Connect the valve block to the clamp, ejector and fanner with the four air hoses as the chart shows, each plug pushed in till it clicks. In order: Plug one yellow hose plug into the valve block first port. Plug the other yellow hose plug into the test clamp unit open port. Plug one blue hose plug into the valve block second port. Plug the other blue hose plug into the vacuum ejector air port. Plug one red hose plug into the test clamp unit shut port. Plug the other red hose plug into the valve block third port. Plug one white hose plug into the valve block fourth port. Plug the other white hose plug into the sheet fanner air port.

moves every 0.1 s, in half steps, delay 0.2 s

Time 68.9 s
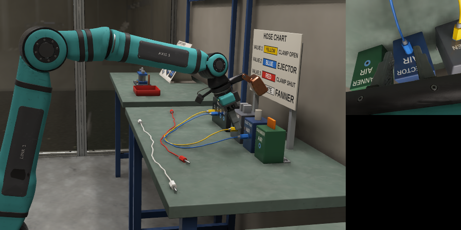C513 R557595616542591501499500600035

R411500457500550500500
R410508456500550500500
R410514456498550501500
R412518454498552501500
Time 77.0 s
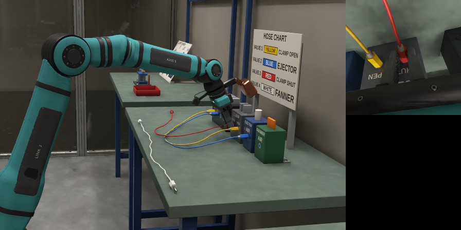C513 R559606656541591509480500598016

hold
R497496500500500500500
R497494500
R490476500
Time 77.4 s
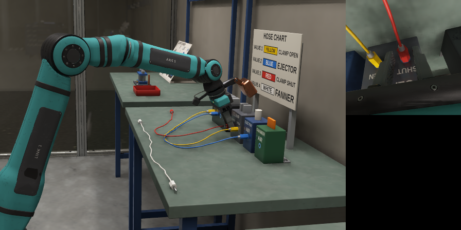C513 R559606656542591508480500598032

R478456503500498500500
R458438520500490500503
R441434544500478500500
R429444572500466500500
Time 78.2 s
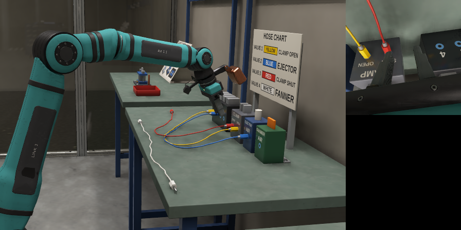C513 R547595667539591515463500593035

R431500624501450502500
R432506626503448500500
R434510625503448500500
R435512624503448500500
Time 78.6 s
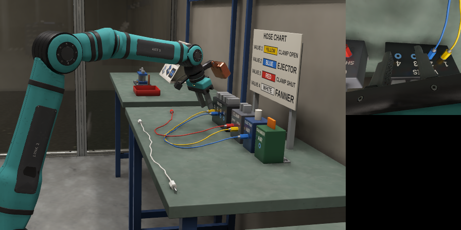C513 R538594684534591524442501581038

R437514625501450502500
R439518626501450502500
R438518627501450502500
R438522624503450500500
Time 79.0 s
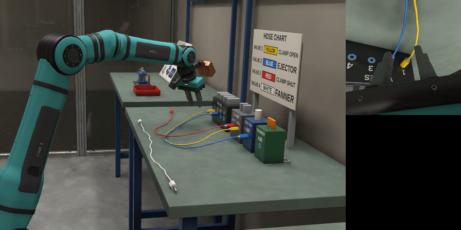C513 R528596704526591532422501562038

R438522624503450500500
R438522624503448500500
R440524623500448500500
R442526619500448500500
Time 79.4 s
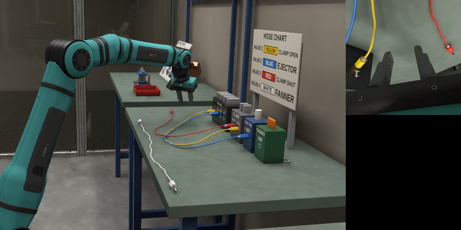C513 R517600726515591539407500536038

R446526614501450502500
R451522598503454500500
R459518578503460500500
R473512548
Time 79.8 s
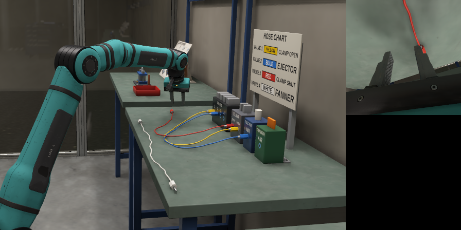C513 R508604744504591541400500509038

R484506526501486502500
R494500509
hold
hold
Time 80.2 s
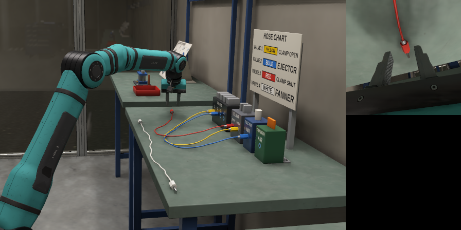C513 R504607752498591542400500495038

R498510511500498500500
R496522525
R495538535
R495544535500498500492
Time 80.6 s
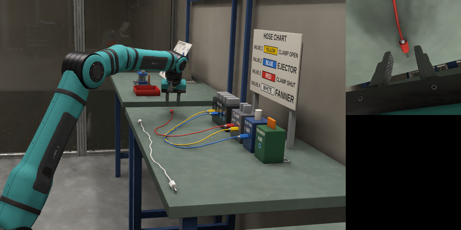C513 R504607753497591542400500494038

R497540524
R497532517
R499522508
hold
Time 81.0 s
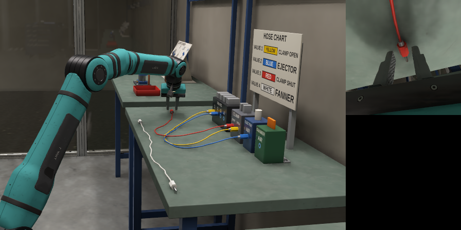C513 R503614758497591542400500493030

hold
R497496500502500499470
hold
R496496498
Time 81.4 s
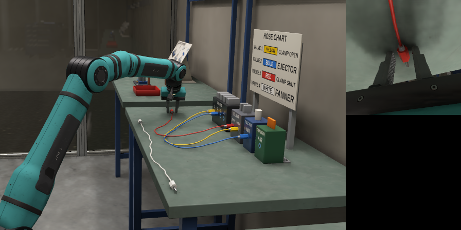C513 R503617759497591542400500493030

hold
hold
hold
R500480497500512500500
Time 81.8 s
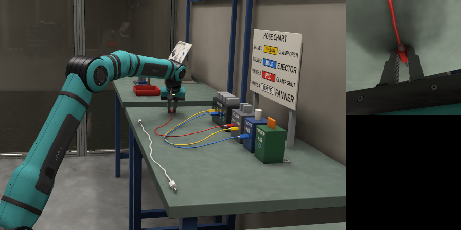C513 R503617759497591542400500493016

R503464493500522500500
R506442481500536500500
R510430466500544500500
R517426444500548500500
R523426425500550500500
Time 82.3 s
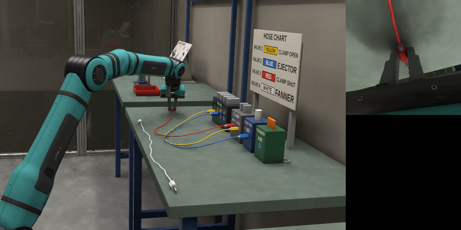C513 R504612758502591542400500505016

R529438409499550498500
R533446401500550497500
R534460395499550498500
R537468393499550498500
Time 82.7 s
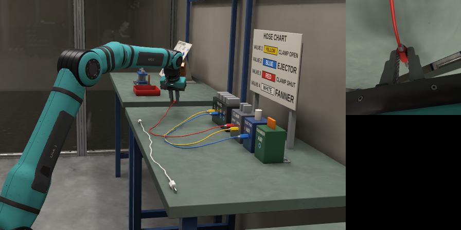C513 R507602749511591541404499528016

R538476390500550500500
R539484389500552500500
R542490390500552500500
R545494390499552498500
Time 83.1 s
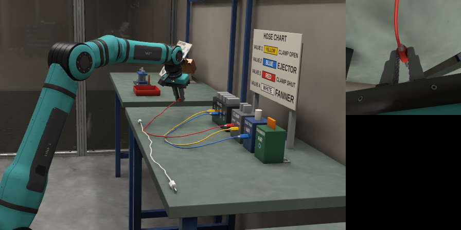C513 R513597733522591536415500553016

R546502392499550498500
R551508391499550498500
R554516396499550498500
R557522401499550498500
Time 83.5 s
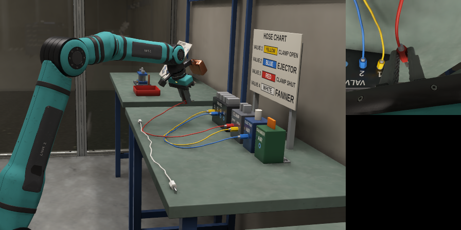C513 R521596716531590529433499575016

R561532416499550498500
R560536433499550498500
R554536455497546500500
R542532473497540500500
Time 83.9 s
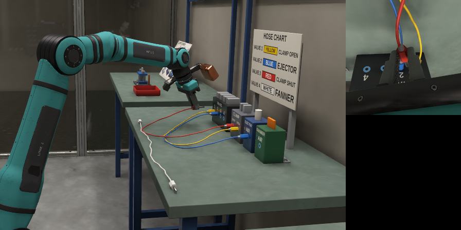C513 R530600700538590520456499590016

R527522486498528501500
hold
hold
hold
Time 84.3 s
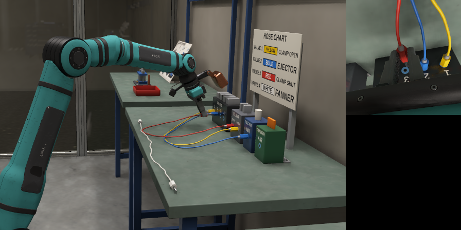C513 R538606695541591509479500598016

hold
R508498497
R517498496500498500500
R528498498
R532498500
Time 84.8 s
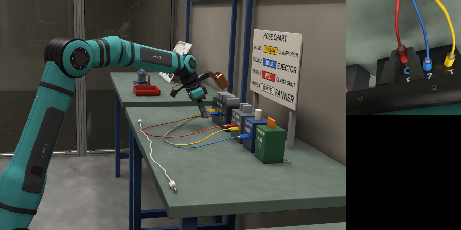C513 R539606694541591509480500598016

R535498505
R536496506
R537496508
R539496507
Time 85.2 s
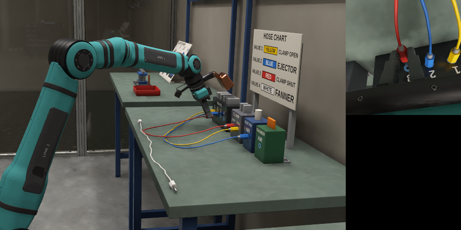C513 R544606695541591509479500598016

R539498507
R538498505
R530498504
R520498503
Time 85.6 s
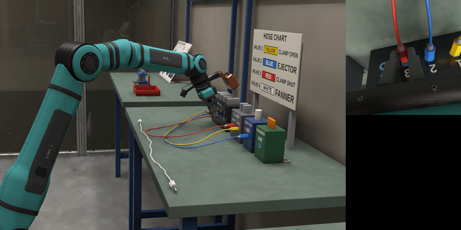C513 R549606696540591508480500598016

hold
hold
R503498500
R497498500
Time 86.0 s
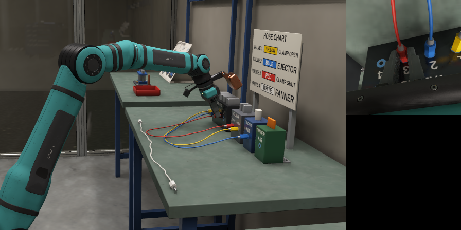C513 R551606696540591508480500598016

R496498501
hold
hold
R499496498499500498516
hold
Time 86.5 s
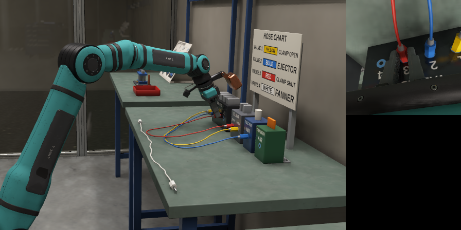C513 R551606696541591509480500598016

hold
R496496498
R496494498
R493486497
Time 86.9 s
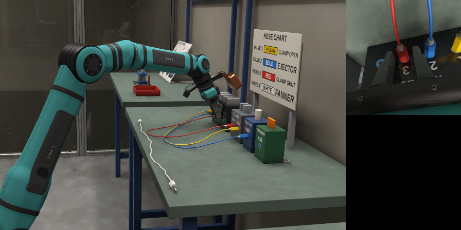C513 R552606696541591508480501598032

R489476498502498499500
R480464497502488499500
R473458497500478500503
R463454496500466500500
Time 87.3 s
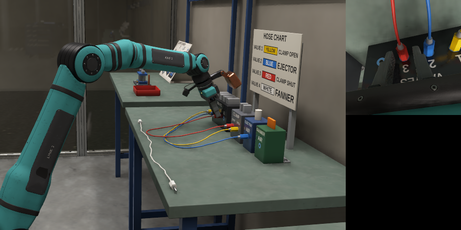C513 R551604696541591509479500598032

R452454497500458500500
R439456497500452500500
R430464498500450500500
R423472498501448502500
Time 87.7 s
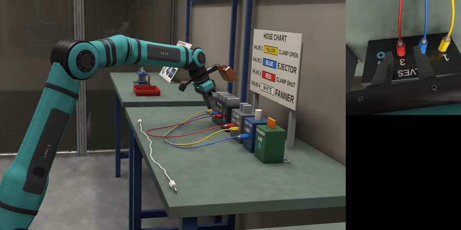C513 R544597696539591517459501591035

R420480498501448502503
R417486497503448500500
R417492497502450499500
R416496498500450500500
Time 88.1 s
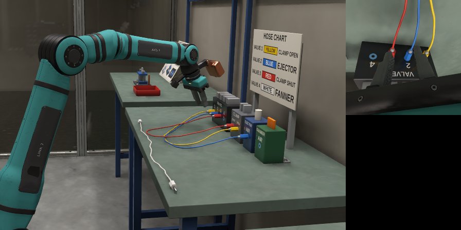C513 R533594696533591526438501578038

R416500498500450500500
R417504500501448502500
R417506500501448502500
R416508498501448502500
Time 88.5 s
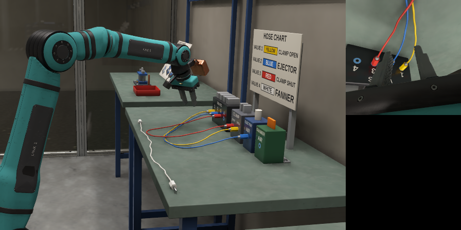C513 R519594695524591535417501555038

R416510498501450502500
R416510498501450502500
R416512498501450502500
R417514497500450500500
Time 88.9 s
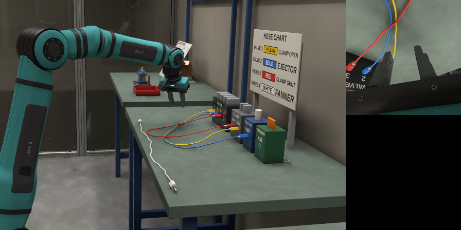C513 R506596695513591540405500530038

R417514497500448500500
R417516497500448500500
R416518498501448502500
R416518498500450503500
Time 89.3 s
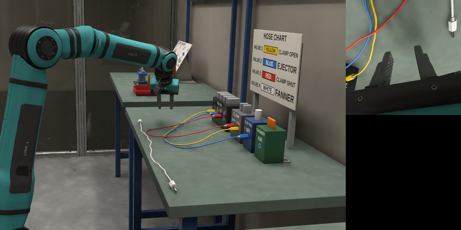C513 R494599695502591542400501503038

R417520497500450503500
R421520499498450501500
R426520499500448500500
R431518500500448500500
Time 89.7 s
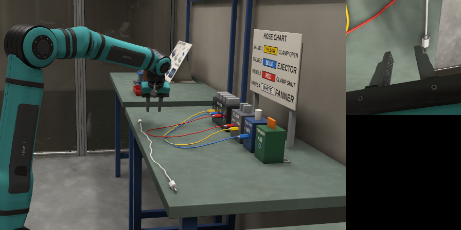C513 R481602695490591541403500476038

R440516498501450502500
R450514498500454503500
R460512499500460503500
R472508498
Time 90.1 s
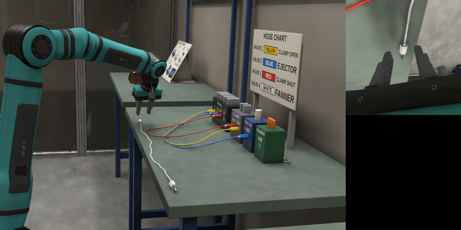C513 R472605695481591538412501453038

R482502498500486500500
R492498499500494500500
hold
hold
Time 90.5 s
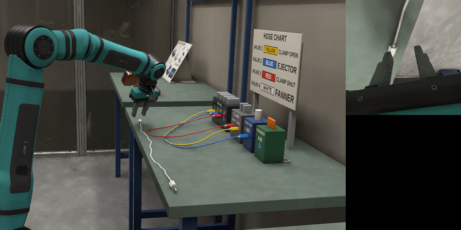C513 R468607695475591534420500440038

hold
R500496510500512500500
R500498524500524500500
R502504538500538500500
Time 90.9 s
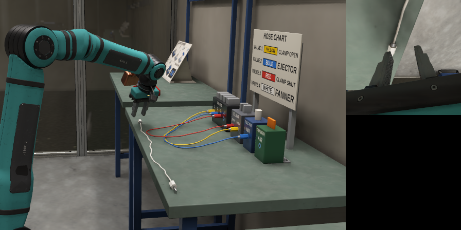C513 R468607695474591534420500440038

R504512544502546499500
R506524540502552499500
R505532531502552499500
R503536522502548499500
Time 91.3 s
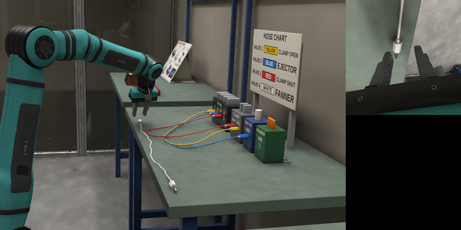C513 R469608701481591538410500457038

R502534513502542499492
R501528509500528497500
R498524504
hold
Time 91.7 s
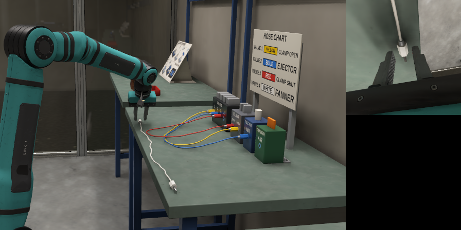C513 R469614704492591542402500481030

R497506500500502500500
R499500498
R499498498500500500470
hold
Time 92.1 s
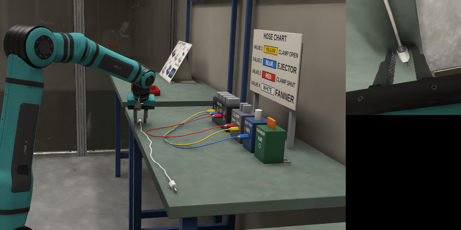C513 R469617705494591542401500485030

hold
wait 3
R502480499500512500500
R505464497500524500500
R517442493502538499500
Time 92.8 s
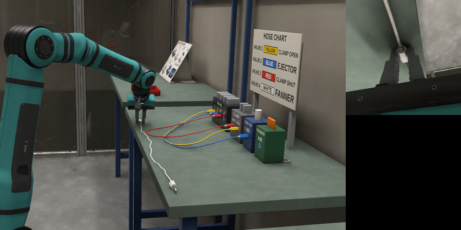C513 R469617705494591542401500485016

R530430486502546499500
R549426480502550499500
R566428473500552500500
R583436466500554500500
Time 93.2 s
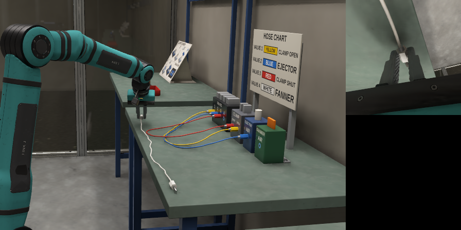C513 R472610704501591542400500502016

R593446462499554498500
R599458460500554497500
R605468458500554497500
R605478458500554497500
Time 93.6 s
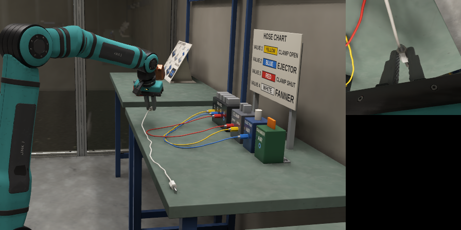C513 R484600700512591541405499530016

R609486457499554498500
R608494458499552498500
R609500460499552498500
R607506461499554498500
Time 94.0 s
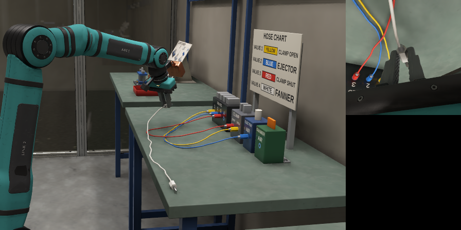C513 R502596693525590535419500559016

R608512463500554497500
R608520466499554498500
R606526470500554497500
R598532475499554498500
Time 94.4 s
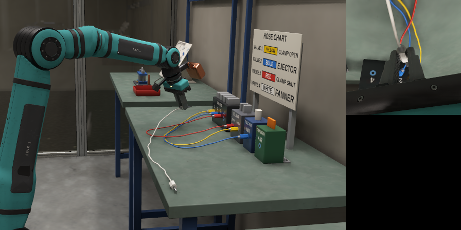C513 R520597688534590526440500580016

R585534482499552498500
R570534488499548498500
R553530492499542498500
R531520495499528498500
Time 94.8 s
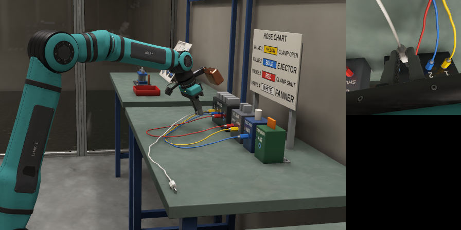C513 R534602684539590517462500592016

hold
R503502498500506500500
hold
hold
